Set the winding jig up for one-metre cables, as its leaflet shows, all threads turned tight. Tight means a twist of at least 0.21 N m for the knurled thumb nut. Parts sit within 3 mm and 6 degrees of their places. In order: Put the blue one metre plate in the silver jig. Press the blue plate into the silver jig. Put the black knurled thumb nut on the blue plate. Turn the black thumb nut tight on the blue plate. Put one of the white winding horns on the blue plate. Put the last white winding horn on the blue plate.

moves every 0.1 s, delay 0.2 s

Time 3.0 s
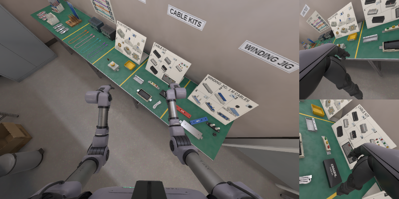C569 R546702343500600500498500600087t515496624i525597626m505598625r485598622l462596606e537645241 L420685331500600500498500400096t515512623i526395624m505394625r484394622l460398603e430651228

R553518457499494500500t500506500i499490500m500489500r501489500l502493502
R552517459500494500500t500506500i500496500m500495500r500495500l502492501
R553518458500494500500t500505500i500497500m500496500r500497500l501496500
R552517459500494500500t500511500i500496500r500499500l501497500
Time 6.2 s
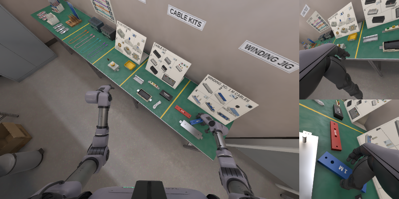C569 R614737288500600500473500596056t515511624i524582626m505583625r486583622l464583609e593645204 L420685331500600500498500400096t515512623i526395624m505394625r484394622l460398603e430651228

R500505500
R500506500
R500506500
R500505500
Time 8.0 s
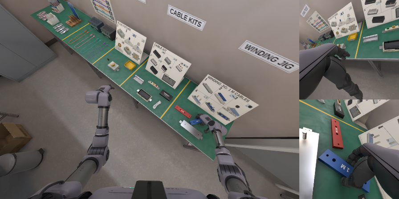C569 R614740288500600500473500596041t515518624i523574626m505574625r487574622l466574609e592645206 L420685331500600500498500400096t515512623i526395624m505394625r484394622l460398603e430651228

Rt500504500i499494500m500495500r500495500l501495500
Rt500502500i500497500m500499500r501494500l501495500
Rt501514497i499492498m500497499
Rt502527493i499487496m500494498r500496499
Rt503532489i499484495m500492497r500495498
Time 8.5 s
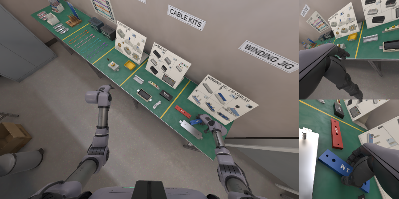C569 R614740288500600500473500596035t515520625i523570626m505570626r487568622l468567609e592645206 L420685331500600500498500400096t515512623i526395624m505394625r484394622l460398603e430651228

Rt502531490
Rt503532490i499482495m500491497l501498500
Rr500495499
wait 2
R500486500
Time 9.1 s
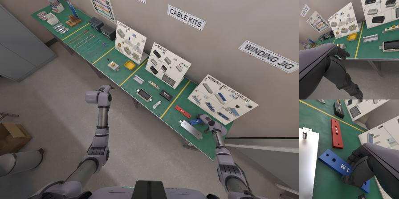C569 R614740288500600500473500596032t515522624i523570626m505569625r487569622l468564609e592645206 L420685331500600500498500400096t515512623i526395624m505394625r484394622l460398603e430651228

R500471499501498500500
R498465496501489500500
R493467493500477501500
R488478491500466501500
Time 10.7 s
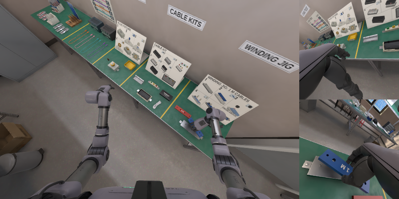C569 R595724269500600501422501437032t515522624i523570626m505569625r487569622l468564609e586647218 L420685331500600500498500400096t515512623i526395624m505394625r484394622l460398603e430651228

R494517496500486500500
R498513499
hold
R500500501
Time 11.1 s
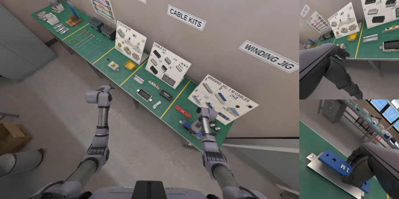C569 R592729267499600501440500420032t515522624i523570626m505569625r487569622l468564609e578649221 L420685331500600500498500400096t515512623i526395624m505394625r484394622l460398603e430651228

hold
hold
R501500500
R502501500
R502501500
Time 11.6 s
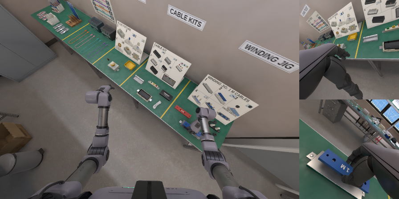C569 R592729267500600501440500420032t515522624i523570626m505569625r487569622l468564609e578649222 L420685331500600500498500400096t515512623i526395624m505394625r484394622l460398603e430651228

R502502501
R502503501
R501503500
R500504500501500499500
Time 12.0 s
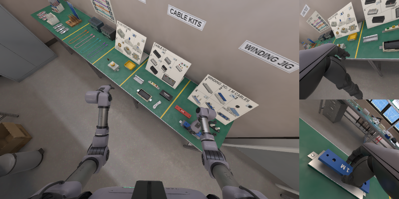C569 R593730267500600500440500420032t515522624i523570626m505569625r487569622l468564609e578649222 L420685331500600500498500400096t515512623i526395624m505394625r484394622l460398603e430651228

R500505500
R499505500500500500500
R500504501
R500504501
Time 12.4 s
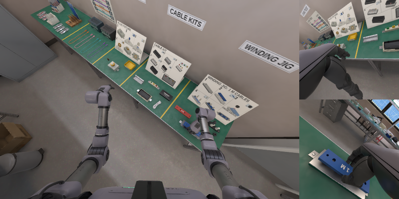C569 R593733267500600501440501420032t515522624i523570626m505569625r487568622l468564609e577649224 L420685331500600500498500400096t515512623i526395624m505394625r484394622l460398603e430651228

R500504500
R500505499
R500505500
R500505501
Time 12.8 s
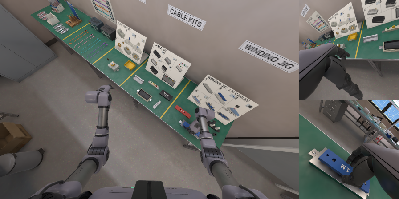C569 R593735267500600501440501420032t515522624i522570626m505569625r487568622l468564609e576649225 L420685331500600500498500400096t515512623i526395624m505394625r484394622l460398603e430651228

R500505501
R500503500
R500499500
hold
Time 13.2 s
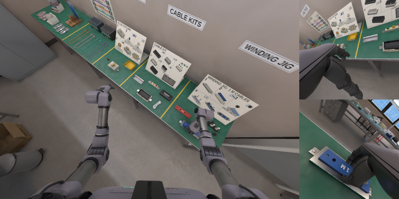C569 R593736267500600501440501420032t516522624i523570626m505569625r487568622l468564609e576648227 L420685331500600500498500400096t515512623i526395624m505394625r484394622l460398603e430651228

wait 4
Rt502529491i499484496m500492498
R500500500t500513497i500493498m500496499r500498499
R500500500500501500500t500499500i500500499m500500499r500501500
Ri500501500m500501500l500501500
Rr500501500
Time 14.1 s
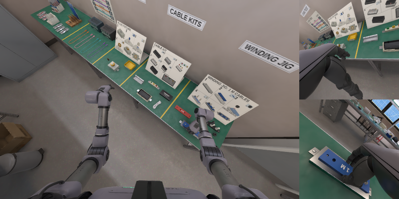C569 R593736267500600501440501420033t515522624i523570626m505570625r487569622l468564609e576648227 L420685331500600500498500400096t515512623i526395624m505394625r484394622l460398603e430651228

Rt501500500i500501500m500501500r500501500l500502500
Rt500499500i500502500m500502500r500502500l499503500
R500498500t500495500i501505500m500506500r499506500l499507500
R500489500t500492500i501508500m500508500r499509500l498511500
R500480499499499500500t500495500i501506500l498512500
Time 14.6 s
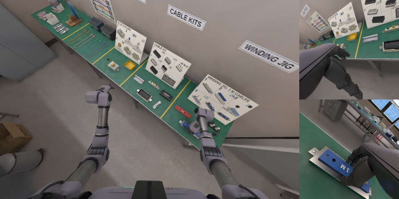C569 R593736267500600501440501420038t516519625i523573625m505572625r487571622l468567609e576648226 L420685331500600500498500400096t515512623i526395624m505394625r484394622l460398603e430651228

R500477500
R500479500
R501487501t499501500
R501496500
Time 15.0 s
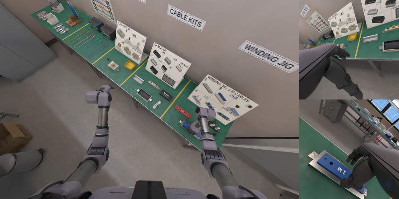C569 R593729267500600500440501420051t516513625i523580626m505579625r486579622l465579610e578649221 L420685331500600500498500400096t515512623i526395624m505394625r484394622l460398603e430651228

hold
hold
hold
hold
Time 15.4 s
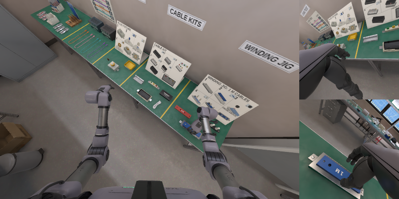C569 R593726267500600500440500420050t515514625i523580626m505580625r486580622l465580609e579649221 L420685331500600500498500400096t515512623i526395624m505394625r484394622l460398603e430651228

Rt500497500i500504501m500501500r500499499
Rt500489501i501512502m500508501r501486494l501493500
Rt500480500i502520500m500518501r503466476l505474492
Rt500478498i502519498m500523500r502464458l508459471
Rt501484497i501513497m500518499r501477456l506467455
Rl502486461
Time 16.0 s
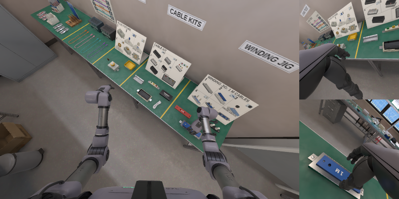C569 R593726267500600500440500420080t514499625i525596627m505592627r488553606l469561606e579649221 L420685331500600500498500400096t515512623i526395624m505394625r484394622l460398603e430651228

hold
Rt500499500i500501500r500500495
Rr500501496l500500498
hold
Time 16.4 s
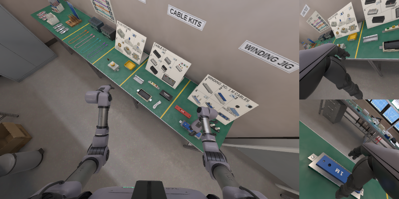C569 R593726267500600500440500420096t515488623i526605624m505606626r489539570l473537561e579649221 L420685331500600500498500400096t515512623i526395624m505394625r484394622l460398603e430651228

hold
R508497498499512500500t500502501i500498501m500499500
R518494496500525500500t500505501i500495501m500495500
R530495493500536500500t500508501i499492501m500492500
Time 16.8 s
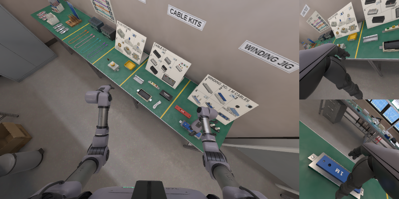C569 R593726267500600500439500421096t515488623i526606624m505606626r489540566l473537560e581649220 L420685331500600500498500400096t515512623i526395624m505394625r484394622l460398603e430651228

R535498492500544501500t500510501i499491500m500490500
R538499492501549501500t500510500i499491500m500489500
R539499492501550500500t500511500i499490500m500489500
R539499491501552500500t499511500i499490500m500489500
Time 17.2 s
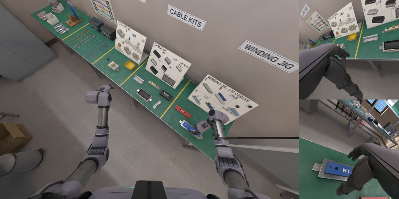C569 R605725265500600499407500464083t515498624i525595626m505596625r489540566l473537560e599641211 L420685331500600500498500400096t515512623i526395624m505394625r484394622l460398603e429651228

R538499492501551501500t499511500i499489500m500489500
R538499492501550501500t500505500i500496500m500495500
R539500492501550500500t500504500i500496500m500495500
R539500492501552500500m500498500
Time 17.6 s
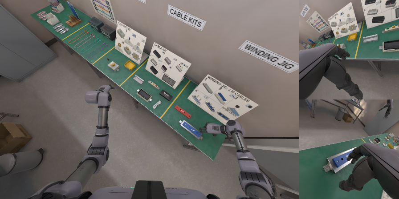C569 R621725261500600499406500535056t515511624i524582626m505582626r489540566l473537560e613630198 L420685331500600500498500400096t515512623i526395624m505394625r484394622l460398603e429651228

R538501492501551500500t501512499i499493499m500493498r500500498l500500498
R535504492501546499500t500501500i500499500m500499500r500499500l500500499
R530509493501540499500t500499500m500501500r500500501
R520517496501527499500r500500501l500500501
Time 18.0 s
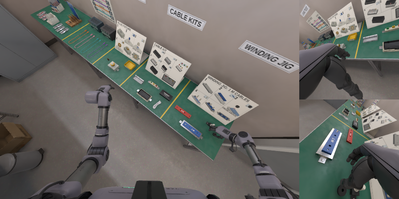C569 R636725258499600499453500588044t515518624i523577625m505577625r489540565l473537559e618622188 L420685331500600500498500400096t515512623i526395624m505394625r484394622l460398603e429651228

R509523498501513499500
R502518500
hold
hold
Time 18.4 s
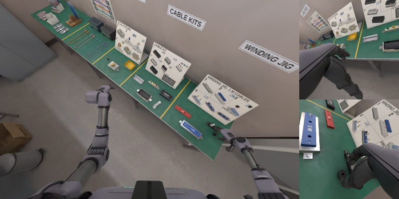C570 R643732257500600500485499599050t515514624i523579626m505579625r489540566l473537559e614627189 L420685331500600500498500400096t515512623i526395624m505394625r484394622l460398603e430651228

R501500500500500500500
hold
hold
hold
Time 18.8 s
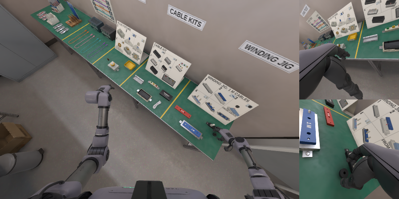C569 R643733257500600501485499599050t515514624i523579626m505579625r489540566l473537560e614627189 L420685331500600500498500400096t515512623i526395624m505394625r484394622l460398603e430651228

R500503500t500504500i500496500m500497500
R500506500t500506500i500495500m500495500
R501510500i500495500
R501512500t500504500i499494500m500495500
R500511500t500504500i499494500m500495500
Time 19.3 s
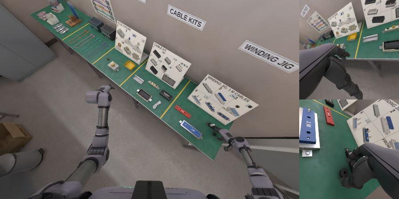C569 R643735257500600501485499599043t515518624i523576626m505576625r489540566l473537560e612629191 L420685331500600500498500400096t515512623i526395624m505394625r484394622l460398603e430651228

R499509500t500504500i499494500m500495500
R500506500t500504500i499494500m500495500
Rt500504500i499494500m500495500
Rt500504500i499494500m500495500
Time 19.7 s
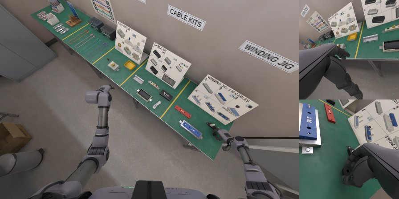C569 R644739257500600501485499599032t515523624i522569626m505570625r489540566l473537560e610632195 L420685331500600500498500400096t515512623i526395624m505394625r484394622l460398603e430651228

Rt500504500i499494500m500495500
Rt500500499i499494500m500495500
Rt500504499i500497499m500499499
Rt501511497i500495498m500497498r500500498l500500498
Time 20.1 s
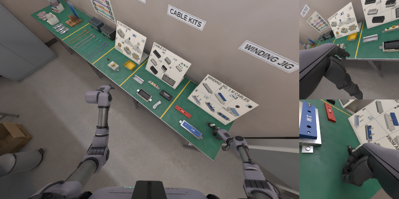C569 R644740257500600501485499599023t515525625i522563626m505565625r489540566l473537560e610632195 L420685331500600500498500400096t515512623i526395624m505394625r484394622l460398603e430651228

Rt502519495i500494497m500496497r500500497
Rt502519495i499492497m500494498r500500497l500500497
Ri499491497m500493498r500500497
R500498500500499500500t501516496r500500497l500500498
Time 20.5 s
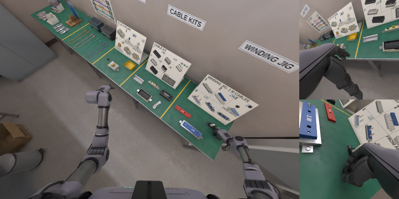C569 R644740257500600501485499599021t515527624i522562625m505564625r489540564l473537558e610632195 L420685331500600500498500400096t515512623i526395624m505394625r484394622l460398603e430651228

R495487501500495500500m500492497r500500497l500500498
R488475504500488500500r500500497l500500498
R473475509500474500500
R458481515500462500500r500501497l500501498
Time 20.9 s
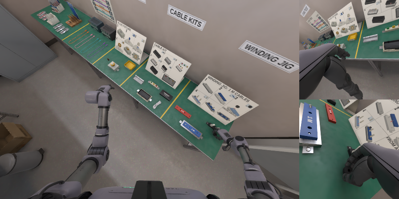C569 R643738257500600501482499598021t515528624i522562625m505564625r489540561l473537556e611630193 L420685331500600500498500400096t515512623i526395624m505394625r484394622l460398603e430651228

R450487518500455501500
R448490518500452501500
R449491518500451501500r500501499l500501498
R448492518499451500500
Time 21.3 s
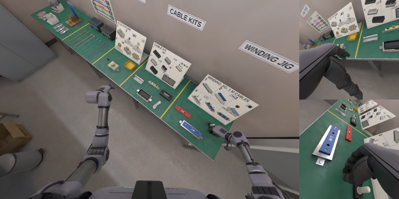C569 R625729263500600500432500573021t515528624i522562625m505564625r488541557l473538553e612630194 L420685331500600500498500400096t515512623i526395624m505394625r484394622l460398603e430651228

R447492518499451500500
R447491518499451500500t502516496r500501499l500501499
R449491518499452501500
R448492519499452501500
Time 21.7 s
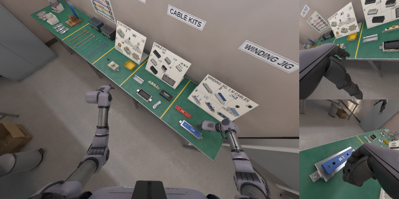C569 R604725270500600501401500511021t515528624i522562625m505564625r488542556l472539551e599641206 L420685331500600500498500400096t515512623i526395624m505394625r484394622l460398603e430651228

R452498518499456500500
R459505514499463500500
R474513509499476500500
R489518504499490500500
